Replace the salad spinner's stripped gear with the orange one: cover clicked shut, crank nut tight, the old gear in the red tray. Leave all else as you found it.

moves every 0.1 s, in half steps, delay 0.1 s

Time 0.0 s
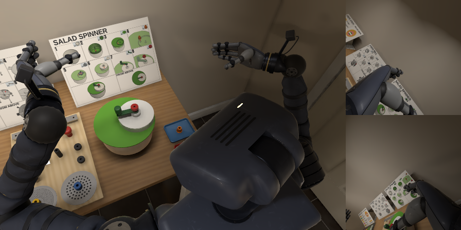C555 R543629400403510479480513597096t515488623i521606624m504606625r487607622l472604602e622691356 L428598365526508596596502473096t515512623i521394624m504394625r487393622l472396602e401660285

hold
Rm500498500
Ri498500500m500481499r500489501l500498501
Ri496500500m500456485r500458494l502476507
Ri495500500m502444462r502436467l506446496
Rm502458456r503448447l507438468
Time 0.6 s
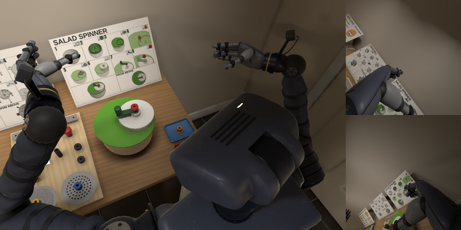C555 R543629400403510479481513597081t515488623i518606624m504562610r488564614l474578609e622691356 L428598365526508596596502473096t515512623i521394624m504394625r487393622l472396602e401660285

Ri498500500m502481468r502475456l504461454
Rl502488462
Rm500499493
Rm500500495r500501495l501501494
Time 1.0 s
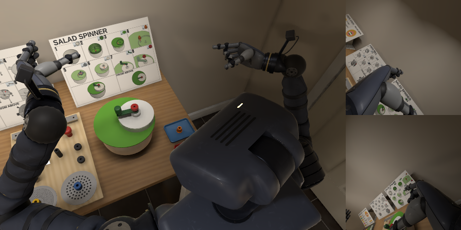C555 R543629400403510479481513597071t515488623i516605624m506543578r490539571l479539562e622691356 L428598365526508596596502473096t515512623i521394624m504394625r487393622l472396602e401660285

Rl500500498 Lm500502500
Li498500500m500519499r500511501l500502501
Li496500500m500544485r500542494l502524507
Li495500500m502556462r502564467l506554496
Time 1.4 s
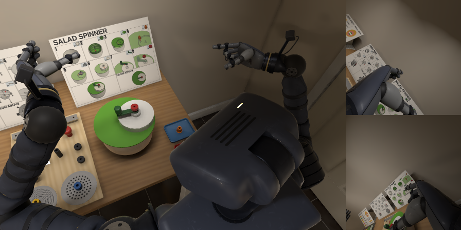C555 R543629400403510479481513597071t515488623i516605624m506544574r490540567l478539560e622691356 L428598365526508596596502473092t515512623i519394624m504415623r487408622l472402605e401660285

Lm502542456r503552448l507562468
Li498500500m502519468r502525456l504539454
Ll502512462
Lm500501494r500500495
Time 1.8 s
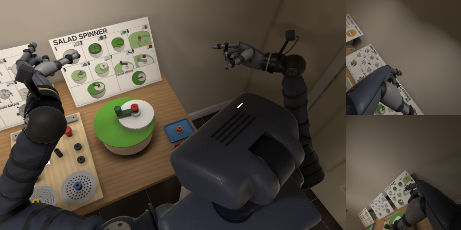C555 R543629400403510479480513597071t515488623i516605624m506544574r490540566l478539560e622691356 L428598365526508596596502473071t515512623i516395624m506457579r490461571l478462565e401660285

Lm500500495r500499495l501499494
Lr500500498l500500498 B496500500
Lr500500498 B487500500
Lr500500498 B473500500
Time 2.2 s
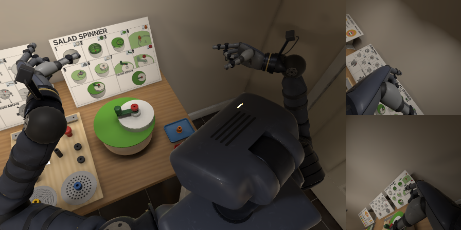C555 R543629399403510479480513597071t515488623i516605624m506544574r490540566l478539560e623691354 L429599364526508596596501473072t515512623i516395624m506456574r490460568l479461560e402660283

Lr500500498 B460500500
B450500501
B443500501
B439500501
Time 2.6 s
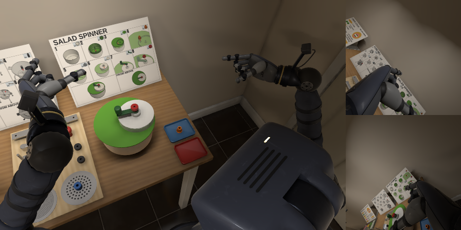C555 R552629380403510479480513597071t515488623i516605624m506544574r490540566l478539560e631691335 L437598344526508596596502473072t515512623i516395624m506457574r490460566l478461560e411660265

B437500500
B438500500
B443500500
B452500501
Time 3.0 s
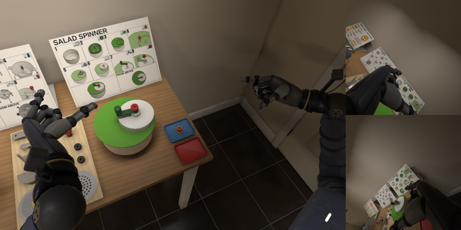C555 R564628353403510479480512597071t515488623i516605624m506544574r490540566l478539560e642691312 L450598317526508596596502474072t515512623i516395624m506457574r490460566l478461560e421661241

B462500501
Lr500499500 B475500500
B488500500
hold
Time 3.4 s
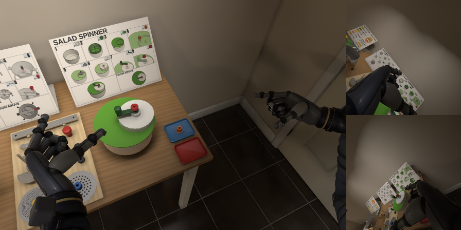C555 R568628345403510479480512597071t515488623i516605624m506544574r490540566l478539560e647691301 L453598309526508596596502474072t515512623i516395624m506457574r490460566l478461560e426660230

hold
hold
hold
hold
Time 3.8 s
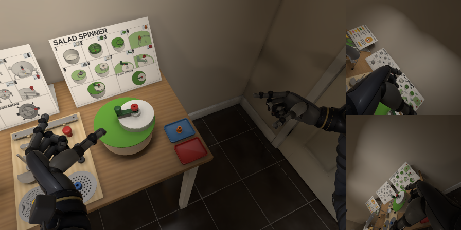C555 R567629346403510479480513597071t515488623i516605624m506544574r490540566l478539560e647691301 L453598310526508596596502474072t515512623i516395624m506457574r490460566l478461560e426660230

hold
hold
R473502508503498493500t500506502i499494502 L500506508498502509500t500495501i500504501
R446502517505498488500t500512501i499489501 L500514516494506518500
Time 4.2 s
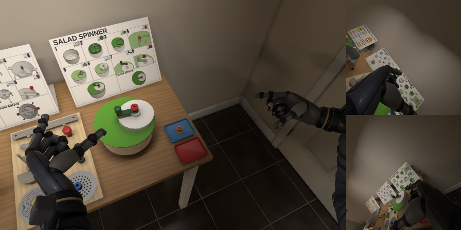C555 R565629346403512478480512597070t515489623i515604624m506544574r490540566l478539560e646690303 L453599310526509596596504473070t515511623i516396624m506457574r490460566l478461560e426661230

R424504526507498484500i500488501 L498524525491508525500i500505501
R411506531508496482500t500511500i500489500e461462561 L497530531490508529500t500493501i500507501
R405506533508496482500t500511500i500489500e443466563 L498536533489510531500i500507500
R403506531508496482500t500513500i500488500e434468559 L500544533489510531500t500494500
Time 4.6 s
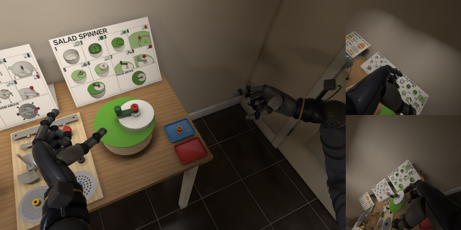C555 R548631352406525476478510597047t515503624i515589625m506544574r490540566l478539560e638683315 L453605317529522593592521466058t515503625i516404626m506457574r490460566l478461560e426662226

R403508531508498482500t500505500i500496500e429468554 L500550533491510531500t500496500i500504500
R403508531508498482500t501520498i502482498m500500498r500500498l501500498e423470549 L500554533491510531500t500497499i500506500
R403510531507498484500t500503500i500497500m501500500r500500499l501500500 L500560535489510531500t499496500i499506500
R403510531507498484500t500502500i500497500 L501564537489510531500t499495500i499505500
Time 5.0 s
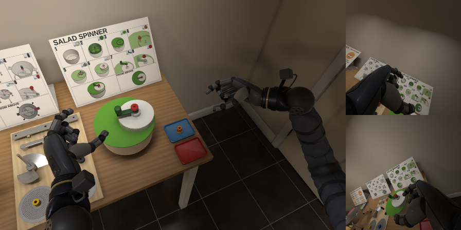C555 R524633360411539475476507597025t516518624i516575625m506544573r490540565l479539559e623676325 L453619325529538588580540456049t515498624i515412625m506457574r490460566l478461560e425665221

R403512531508498484500i499506501m500500501r500500501l500500501 L501566537491510531500t500494500i500506500
R403514531508498484500 L502568534491508531500i500506500
R403516531508498484500 L502570534489508531500t500496500i500505500e500506492
R403518531508496482500 L502570536489510531500t500495500i500505500
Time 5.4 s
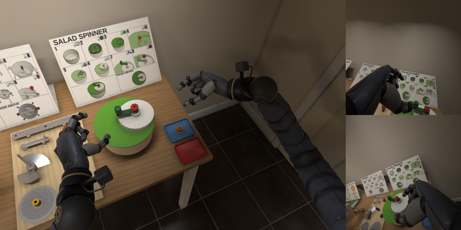C555 R506636365417550476475505597031t515515624i515579626m506544574r490540566l479539560e606669330 L453633332525550583568552448041t515493624i515418625m506457574r490460566l478461560e426667219

R405522531508496482500 L501568537491510531500i500505500
R405526531508498482500e415464504 L502570536491510531500t500496500i500505500
R406534530509498479500e413464498 L502568536489510531500t500496500i500505500
R410540528509496477500e425452497 L502566536489510531500t500496500i500505500
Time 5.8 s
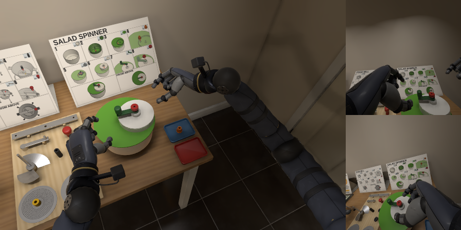C555 R484644373427565477472503596031t515515624i515579626m506544574r490540566l479539560e588660332 L453650340517563576548562438032t515487624i515424625m506457574r490460566l478461560e427669220

R420552525510496475500e437448496 L502560534489510531500t500496500i500505500
R431558522512496474500 L504556534489510531500t500496500i500505500
R452558513511496477500 L504550534491508531500t500496500i500505500
R473548506508498484500 L504546534491508531500t500496500i500505500
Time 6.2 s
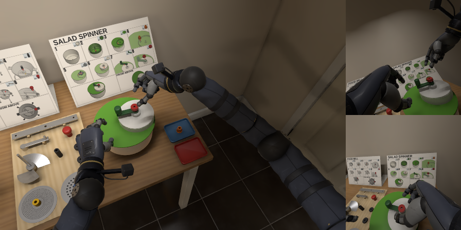C555 R472655376440577479469501595031t515515624i515579626m506544574r490540566l479539560e575652330 L453661347508570571530566431025t515483624i515429625m506457574r490460566l478461560e428669225

R488528503506498490500 L503538532489510531500t500496500i500505500
R498510500 L503530532490510529500t500495500i500505500
L502522526491508525500t500495500i500505500
L502516518494506520500t500495500i500505500
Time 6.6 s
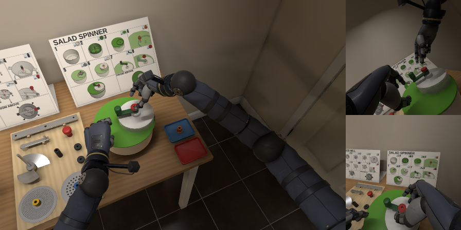C555 R471659377443580481468500595031t515515624i515579626m506544574r490540566l479539560e574652329 L453669354496576565510565424016t515477624i516435626m506457574r490460566l478461560e429667230

L502508510t500495500i500505500
L500502502499500502500t500495500i500505500
Lt500495500i500505500
Lt500495500i500505500
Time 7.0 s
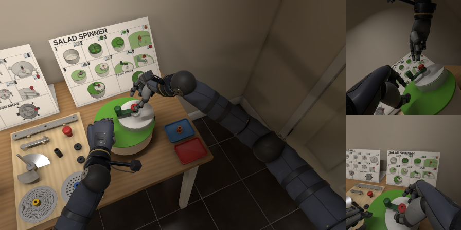C555 R471659377443580481468500595031t515515624i515579626m506544574r490540566l479539560e574652329 L453670355494577564508564424009t515472624i516441626m506457574r490460566l478461560e429666232

L500500500t500495500
Lt500495500
Lt500495500
R500500500t500501500i500499500 Lt500495500
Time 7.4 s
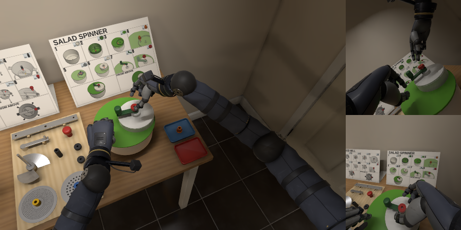C555 R471659377443580481468500595031t515515624i515579626m506544574r490540566l479539560e574652329 L453670355494577564508564424001t515466624i516444626m506457574r490460566l478461560e429666232

R500518500 L500514510t500495498i501505498r500500499
R500540500500502500500 L501530520t500498500i500500499
R502552501 L500536525t500499500i500499500
R502548501 L499534523
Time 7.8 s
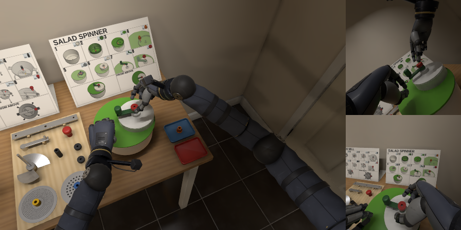C555 R471666377443580481469500595030t515516624i515578626m506544574r490540566l479539560e575655329 L453675358494577564508564424000t515463624i516445625m506457574r490460566l478461560e431669234

R502540500 L500528516
R500532500 L500522508
R500530500 L499518502
R500528500t500502500i500497500 L500520502
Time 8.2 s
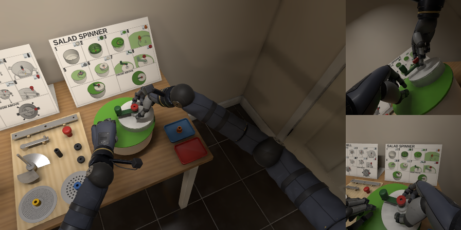C555 R471673377443580481469500595030t515516624i515578626m506544574r490540566l479539560e576659328 L452680360494577564508564424000t515462624i516444625m506457574r490460566l478461560e433672235

R500518500t500511500i500488500 L502518501e501506498
R502508500t500512500i500487500 L502516500e500504498
Rt500511500i500492500 L500518498
Rt500511500i500501499 L498522500t500504501
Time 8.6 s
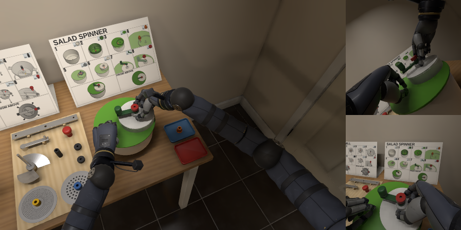C555 R471675377443580482469500595018t515525625i515573627m506544574r490540566l479539560e576661328 L453683360494576564508565424000t515457622i516444625m506457574r490460566l478461560e433673235

Rt501508498i502483496m500500499r500500499l500500499 L499524502t499507502
Rt502520493i504469490m500500497r500500497l500500497 L499526502498500500500t499510503
Rt504531486i507457482l501500497 L499526504t499512504
Rt503532486m500500497r500500497 Lt499515505
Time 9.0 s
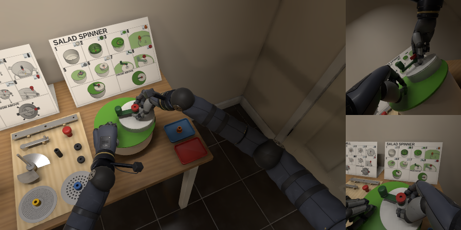C555 R471676377443580482469500595015t515527624i514570626m506544571r490540564l479539557e576661328 L453684360494576565507565425000t516453621i516442626m506457574r490460566l478461560e433674234

Rt503534486i507460483m500500497r500500497l501501498 Lt499518506
Rm500500497l501501498 Lt499520506
Rm500500497r500500497l500500498 Lt499522506
R498500500m500500497r500500497l500500498 Lt499524506
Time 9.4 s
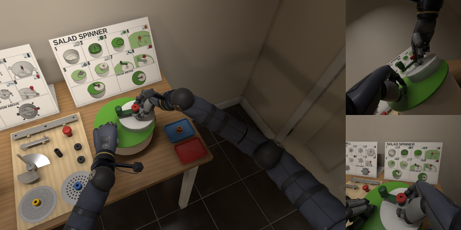C555 R472676377443580482469500595015t515527624i515571626m506544568r490540561l479540555e576661328 L453683360494575565507566425000t516453622i516442626m506457574r490460566l478461560e433674235

R498498500 Lt499525506
R499496502m500500497r500501497l500501498 Lt499527506
R499492502 Lt499528505
R499488502 Lt499530505
